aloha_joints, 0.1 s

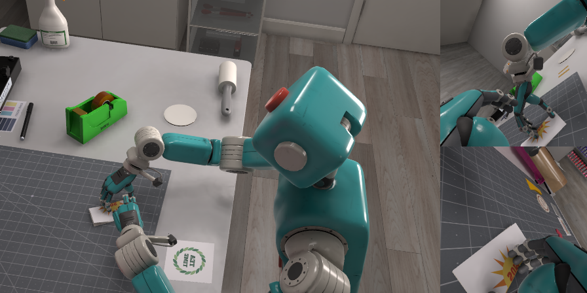R joints 47 30 -25 81 56 -71 -19, 444 -142 13, -2 7 -100, 80 60 3, 39, tips 9 6 82, 13 55 83, 3 55 83, -8 50 80, -18 51 72. L joints 48 22 -45 97 74 -42 -22, 390 -60 82, 14 -57 -81, -40 72 -57, 51, tips 10 0 82, 16 -61 82, 5 -61 82, -6 -27 44, -14 -26 39. Torso joints 249. Camera 206 612 947, 3 -73 -69, -99 -12 9
[0.835, 0.381, -0.793, 1.689, 1.290, -0.728, -0.392, 0.81, 0.010, 0.000, 0.082, 0.016, -0.061, 0.082, 0.005, -0.061, 0.082, -0.006, -0.027, 0.044, -0.014, -0.026, 0.039, 0.815, 0.524, -0.439, 1.410, 0.984, -1.238, -0.329, 0.61, 0.009, 0.006, 0.082, 0.013, 0.055, 0.083, 0.003, 0.055, 0.083, -0.008, 0.050, 0.080, -0.018, 0.051, 0.072, 0.249]

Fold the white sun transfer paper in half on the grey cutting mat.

[0.837, 0.377, -0.793, 1.683, 1.291, -0.727, -0.396, 0.81, 0.010, 0.000, 0.082, 0.016, -0.061, 0.082, 0.005, -0.061, 0.082, -0.006, -0.027, 0.044, -0.014, -0.026, 0.039, 0.807, 0.524, -0.438, 1.408, 0.985, -1.228, -0.334, 0.58, 0.010, 0.007, 0.082, 0.013, 0.054, 0.083, 0.003, 0.054, 0.083, -0.008, 0.049, 0.080, -0.018, 0.050, 0.072, 0.248]
